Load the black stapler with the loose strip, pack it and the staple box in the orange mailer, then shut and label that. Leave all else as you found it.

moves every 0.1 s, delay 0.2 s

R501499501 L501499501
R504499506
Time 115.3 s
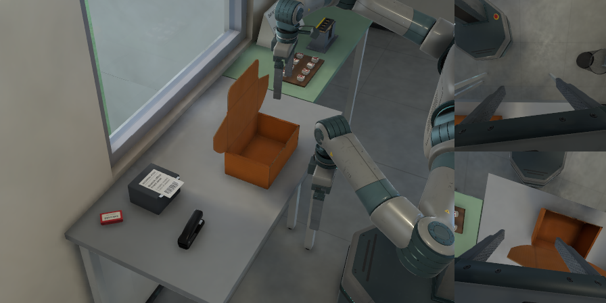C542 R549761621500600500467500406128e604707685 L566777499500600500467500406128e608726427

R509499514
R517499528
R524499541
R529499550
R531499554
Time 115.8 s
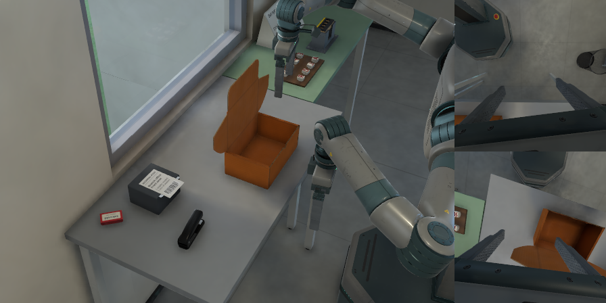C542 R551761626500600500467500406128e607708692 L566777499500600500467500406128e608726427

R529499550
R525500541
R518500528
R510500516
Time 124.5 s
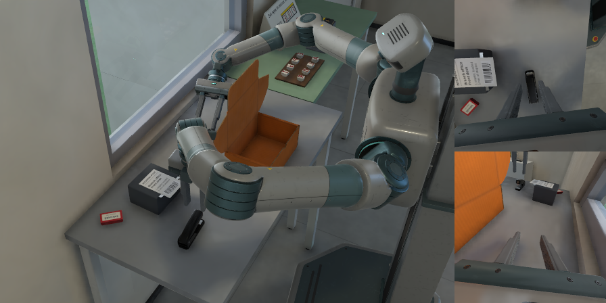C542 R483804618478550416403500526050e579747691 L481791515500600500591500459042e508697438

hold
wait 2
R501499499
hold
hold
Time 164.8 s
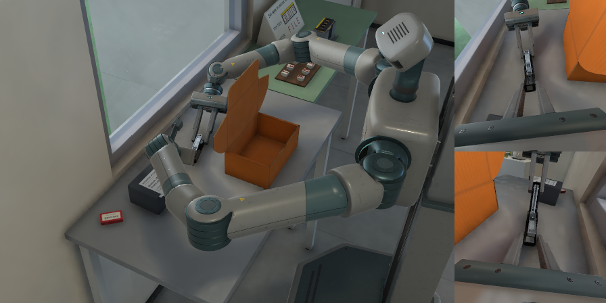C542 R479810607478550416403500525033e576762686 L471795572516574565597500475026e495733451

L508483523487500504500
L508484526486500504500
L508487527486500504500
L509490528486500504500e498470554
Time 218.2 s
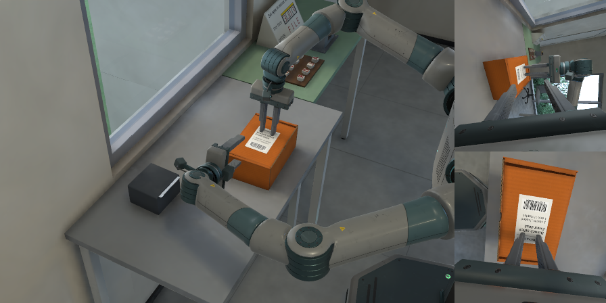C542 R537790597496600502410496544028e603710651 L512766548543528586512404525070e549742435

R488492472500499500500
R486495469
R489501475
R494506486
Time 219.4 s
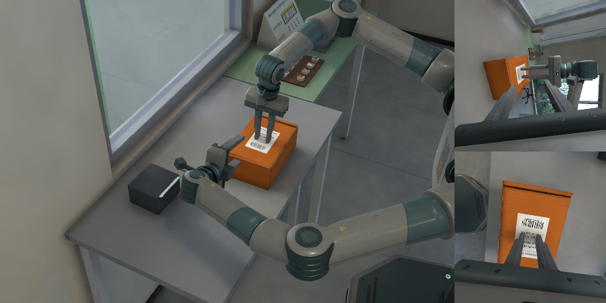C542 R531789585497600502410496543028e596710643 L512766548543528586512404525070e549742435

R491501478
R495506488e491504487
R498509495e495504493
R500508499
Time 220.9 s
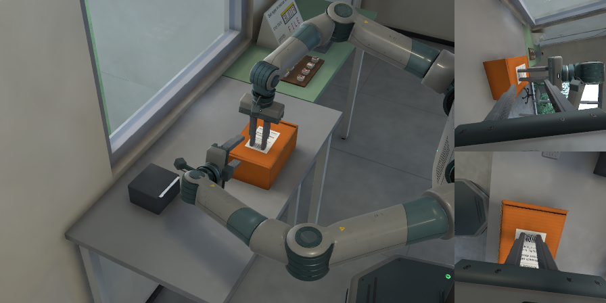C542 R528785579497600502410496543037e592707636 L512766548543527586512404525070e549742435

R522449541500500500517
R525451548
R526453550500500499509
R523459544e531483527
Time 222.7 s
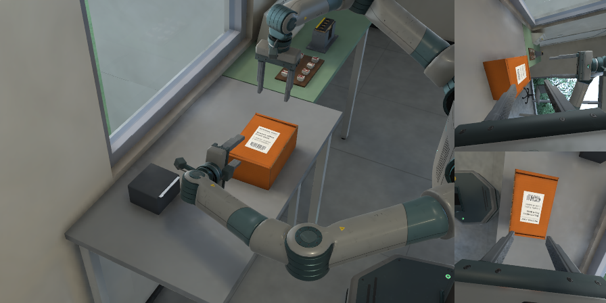C542 R540757603497600502410496543080e610694653 L512766548543528586512404525070e549741435

done
